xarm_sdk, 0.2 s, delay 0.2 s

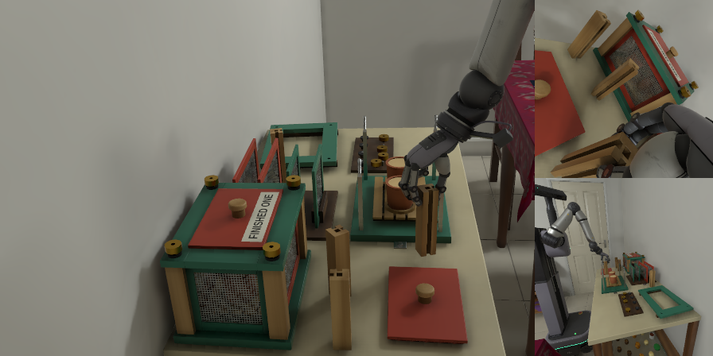R 436 -64 135, 0 0 -100, 94 35 0, 22, tips 13 20 104, 20 55 105, 5 55 105, -8 34 48. Base. Camera 493 913 661, 20 -88 -44, -98 -18 -9
arm.set_servo_cartesian([435.6, -64.2, 134.5, 179.9, 0.0, 110.4])
arm.set_gripper_position(230)
arm.move_thumb(13.1, 20.5, 104.5)
arm.move_index(19.9, 54.7, 105.4)
arm.move_middle(4.9, 55.1, 105.3)
arm.move_ring(-8.3, 34.5, 48.3)
base.move(0.0, 0.0, 0.0)

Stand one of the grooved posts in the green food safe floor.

arm.set_servo_cartesian([453.5, -75.0, 218.0, 179.9, 0.0, 122.0])
arm.set_gripper_position(72)
arm.move_thumb(13.7, 32.8, 101.6)
arm.move_index(19.0, 47.5, 103.5)
arm.move_middle(5.4, 49.2, 103.3)
arm.move_ring(-8.3, 35.4, 47.1)
base.move(-0.1, 0.0, 0.0)
